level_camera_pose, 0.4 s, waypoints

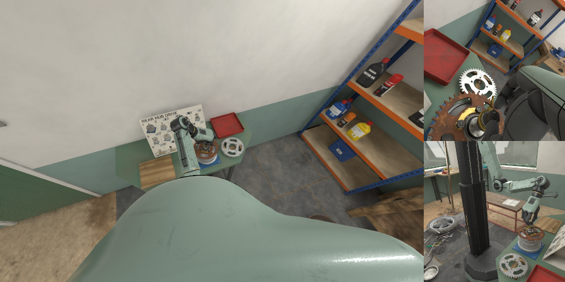R -38 791 490, 0 100 0, 98 0 20, 13, tips 23 34 129, 24 79 131, 8 53 90, -13 48 79. Base. Head -14 58. Camera 993, 0 84 54, 100 0 0
R490698372500600500598500520013t500500500i500500500m500500500r500500500 B500500500 E500500

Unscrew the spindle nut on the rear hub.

R490698372500600500598500521007t500505500i500495500
